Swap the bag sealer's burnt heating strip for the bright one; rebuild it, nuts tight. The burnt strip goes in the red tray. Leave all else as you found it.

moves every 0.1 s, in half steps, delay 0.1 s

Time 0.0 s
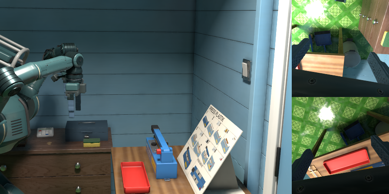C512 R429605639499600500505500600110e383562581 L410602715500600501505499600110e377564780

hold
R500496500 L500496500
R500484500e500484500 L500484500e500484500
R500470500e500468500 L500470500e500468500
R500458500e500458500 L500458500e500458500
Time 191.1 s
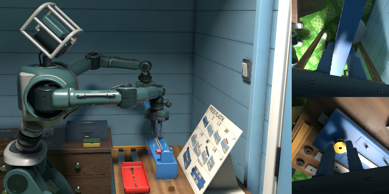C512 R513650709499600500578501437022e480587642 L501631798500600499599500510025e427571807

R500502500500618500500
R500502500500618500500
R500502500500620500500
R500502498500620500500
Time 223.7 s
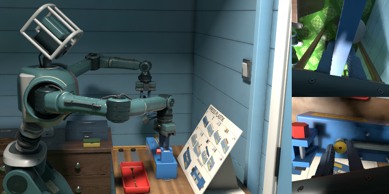C512 R520650655499600500464500593023e475588594 L501631798500600499599500510025e427572807

R500506498500620500500
R500506498500620500500e500496498
R500506498500620500500
R500506498500620500500
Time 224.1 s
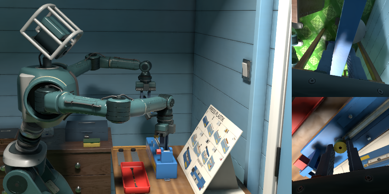C512 R520650654499600500539501592023e475588594 L501631798500600499599500510025e427572807

R500506498500620500500
R500506498498622498500
R500506498498620500500
R500506498500620500500
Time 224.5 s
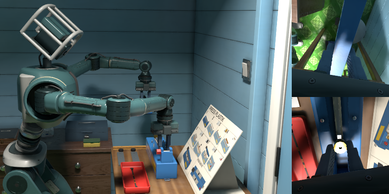C512 R520650654499600500599501516023e475588594 L501631798500600499599500510025e427572807

R500506498500620498500
R500506498500622498500e502496502
R500506498500620500500
R500506498500622500500
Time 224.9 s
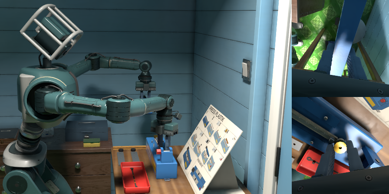C512 R520650654499600500574500433023e475588594 L501631798500600499599500510025e427572807

R500506498500620500500
R500506498500620500500
R500506498500620500500
R500506498500622500500
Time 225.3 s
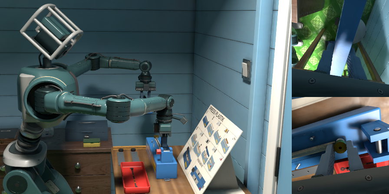C512 R520650655499600500495500400023e475588594 L501631798500600499599500510025e427572807

R500506498500620500500e502494500
R500506498498620500500
R500506498498620500500
R500506498500620500500
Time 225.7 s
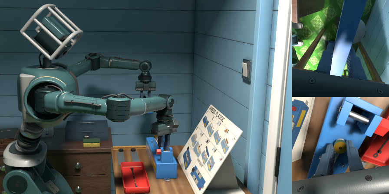C512 R520650655499600500418499442023e475587594 L501631798500600499599500510025e427572807

R500506498500612500500
R500506498500572500500
R500506498500528500500
hold
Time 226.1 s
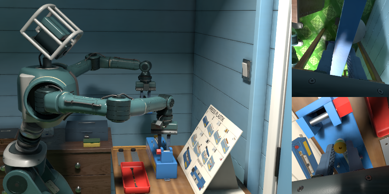C512 R520650655499600500400499509023e475588594 L501631798500600499599500510025e427572807

hold
R500500500
hold
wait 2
R500502498500450500510
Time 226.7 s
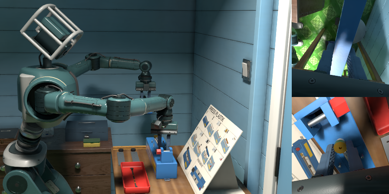C512 R520650655499600500401499515023e475588594 L501631798500600499599500510025e427572807

R500506498500400500500
R500504498500382500500
R500500500500382500500
R498498500500380500500
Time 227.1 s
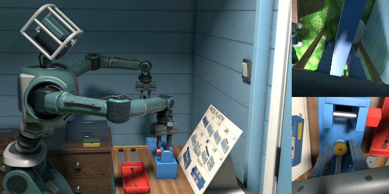C512 R520651654499600500415499448033e475588594 L501631798500600499599500510025e427572807

R498500500500382500500
R500500500500382500500
R496500500498380502500e500494500
R498500500498380502500
